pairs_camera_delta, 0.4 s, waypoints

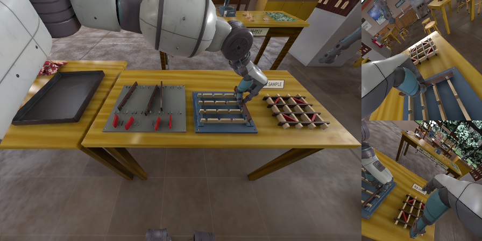R 465 -143 339, 0 61 79, 4 -79 61, 119, tips 21 -14 152, 30 130 154, 6 130 155. L 269 -93 524, -1 61 80, -99 10 -8, 0, tips 21 -47 153, 24 -71 155, 9 -55 81. Base. Head 3 52. Camera 420, 0 -61 -79

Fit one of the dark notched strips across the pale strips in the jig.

R: position x=-1 y=+0 z=+0 thumb thumb_x=+0 thumb_y=+0 thumb_z=+0 index index_x=+0 index_y=+0 index_z=+0 middle middle_x=+0 middle_y=+0 middle_z=+0 | L: position x=-2 y=+3 z=+2 rotation rx=+0.0 ry=+1.8 rz=-1.4 thumb thumb_x=+1 thumb_y=-7 thumb_z=-2 index index_x=+1 index_y=+7 index_z=-2 middle middle_x=+0 middle_y=+0 middle_z=+0 | base forward=+0 left=+0 turn_left=+0.0
